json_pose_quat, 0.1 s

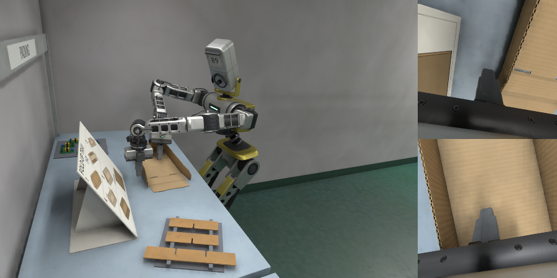R 448 43 18, 19 42 -89, 98 -7 18, 0. L 605 201 41, 1 0 -100, -100 7 -1, 0. Base. Camera 900 1180 615, -51 -78 -36, -85 52 9
{"right": {"position": [0.448, 0.043, 0.018], "rotation": [0.087, -0.697, -0.677, -0.223], "gripper": 0.000}, "left": {"position": [0.605, 0.201, 0.041], "rotation": [0.003, -0.680, 0.733, -0.001], "gripper": 0.000}, "base": [0.000, 0.000, 0.000]}

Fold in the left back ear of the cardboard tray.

{"right": {"position": [0.449, 0.045, 0.003], "rotation": [0.087, -0.698, -0.677, -0.218]}, "left": {"position": [0.602, 0.229, 0.039], "rotation": [0.002, -0.680, 0.733, -0.001]}}
